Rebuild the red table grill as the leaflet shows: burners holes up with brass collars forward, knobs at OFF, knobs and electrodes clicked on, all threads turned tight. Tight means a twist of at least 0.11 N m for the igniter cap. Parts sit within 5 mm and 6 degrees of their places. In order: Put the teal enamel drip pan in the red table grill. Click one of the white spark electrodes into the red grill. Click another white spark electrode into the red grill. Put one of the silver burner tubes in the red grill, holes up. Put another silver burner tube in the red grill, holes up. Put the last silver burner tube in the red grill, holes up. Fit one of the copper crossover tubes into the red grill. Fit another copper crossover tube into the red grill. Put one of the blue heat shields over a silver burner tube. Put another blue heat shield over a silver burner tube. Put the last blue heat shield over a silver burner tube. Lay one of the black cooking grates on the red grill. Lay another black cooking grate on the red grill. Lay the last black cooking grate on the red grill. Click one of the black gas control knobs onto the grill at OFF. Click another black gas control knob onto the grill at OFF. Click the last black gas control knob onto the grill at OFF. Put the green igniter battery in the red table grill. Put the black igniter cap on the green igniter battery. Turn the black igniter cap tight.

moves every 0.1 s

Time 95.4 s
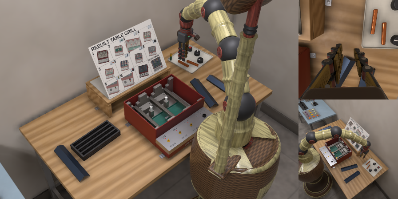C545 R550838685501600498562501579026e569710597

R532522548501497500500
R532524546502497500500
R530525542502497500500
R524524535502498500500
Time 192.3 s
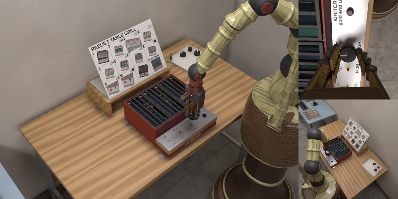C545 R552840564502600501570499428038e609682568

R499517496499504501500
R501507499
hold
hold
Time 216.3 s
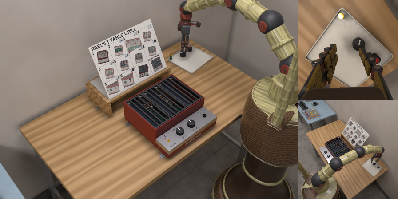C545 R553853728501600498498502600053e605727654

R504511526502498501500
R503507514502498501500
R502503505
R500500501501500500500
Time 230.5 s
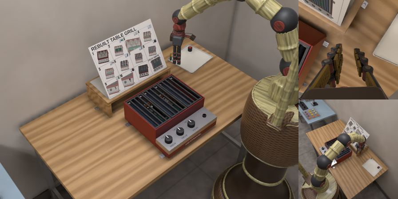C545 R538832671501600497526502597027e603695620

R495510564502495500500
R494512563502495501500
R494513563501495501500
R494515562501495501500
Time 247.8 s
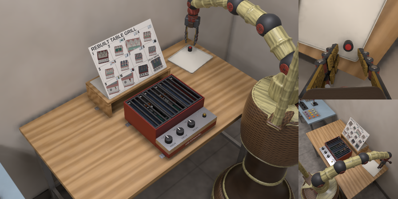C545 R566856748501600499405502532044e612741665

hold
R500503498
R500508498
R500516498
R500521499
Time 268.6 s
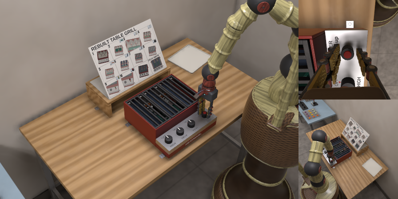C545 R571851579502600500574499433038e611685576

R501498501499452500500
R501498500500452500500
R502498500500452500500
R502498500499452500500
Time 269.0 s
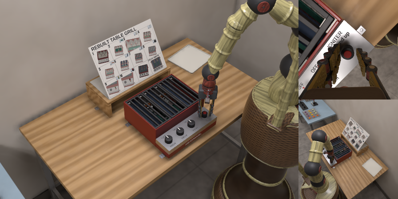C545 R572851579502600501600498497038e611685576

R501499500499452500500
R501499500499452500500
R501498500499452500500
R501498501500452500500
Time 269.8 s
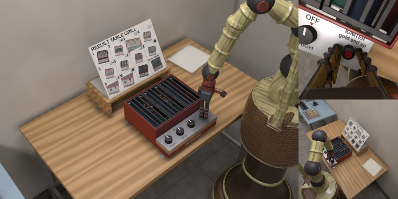C545 R571851579502600500535499594038e610685576

R502498500500494500500
hold
R501498500500500500481
hold
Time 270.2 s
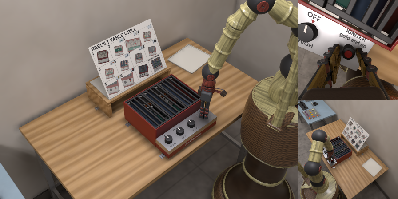C545 R571850579502600500533499594038e610684576

hold
R502499500
hold
hold
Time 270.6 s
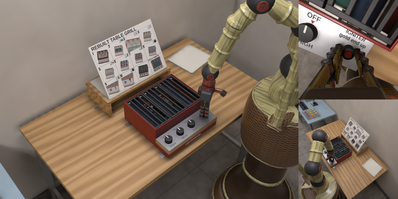C545 R571851579502600500533499594028e610684576

hold
hold
hold
hold
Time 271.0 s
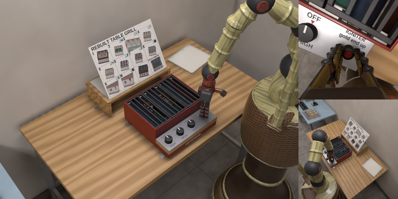C545 R571851579502600500533499594028e610684576

R502498499500512501500
R502498499500524501500
R502498499500534500500
R502498499500539500500
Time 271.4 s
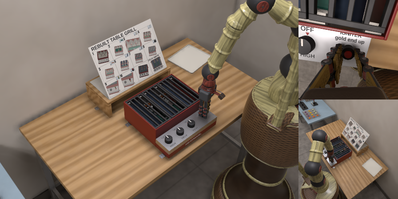C545 R571851579502600500565499576028e610684576

R502498499500541500500
R502498500501542500500
R502498500501542500500
R502498500501541500500
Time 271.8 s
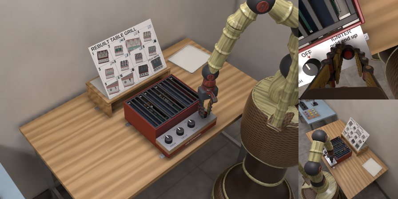C545 R571851579502600500597498526028e610684576

R502498500501539500500
R502498500501535500500
R502498500500529500500
R502498500500524500500
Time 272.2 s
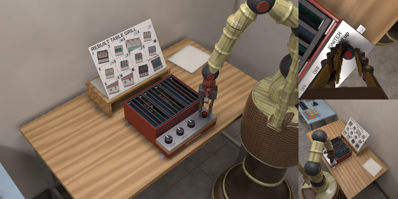C545 R571851579501600500598499479028e611685576

R502498500501520500500
R502498500501516500500
R502498500500509500500
R502498500500504500500
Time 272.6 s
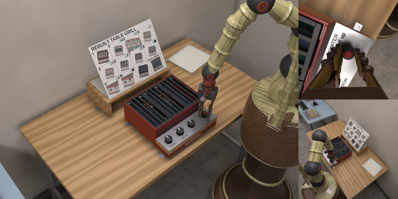C545 R571851579502600500593499462028e611685576

hold
hold
R502498500500500500511
hold
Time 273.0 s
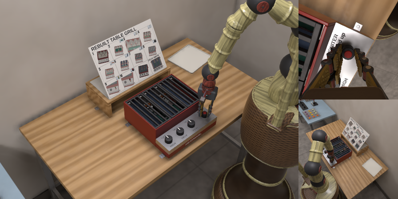C545 R571851579502600500592499462028e611685576

hold
R502498500
hold
hold
R501497500
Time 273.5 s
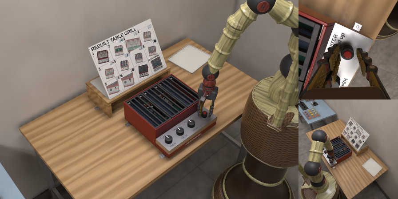C545 R571851579502600500592498462039e611685576

R501492500
R501484500
R502470500
R502458500500500500521
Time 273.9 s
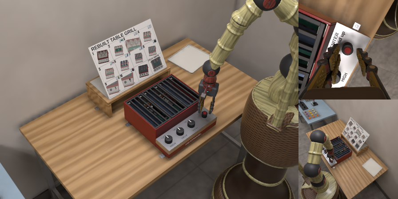C545 R571842579501600500592499462039e616680576

R501450500
R502450500
R501456500
R501466500
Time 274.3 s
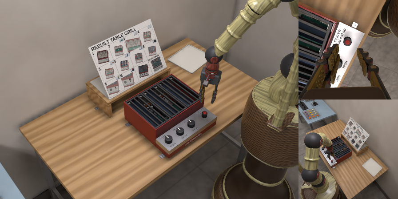C545 R572823579501600501592500462045e632670574

R501479500
R501490500
hold
R501498500
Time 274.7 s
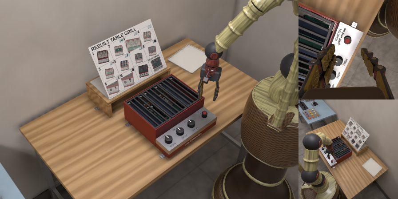C545 R571819579502600500592499462060e636668574

hold
hold
hold
hold
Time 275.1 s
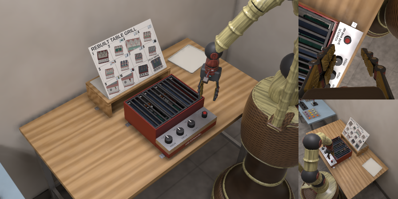C545 R571819579502600500592499462060e636668574

hold
hold
hold
hold
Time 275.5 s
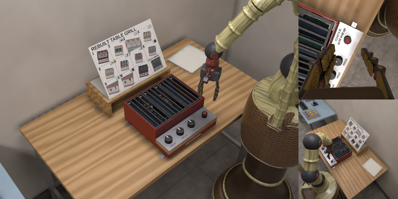C545 R571819579502600500592499462060e636668574

done
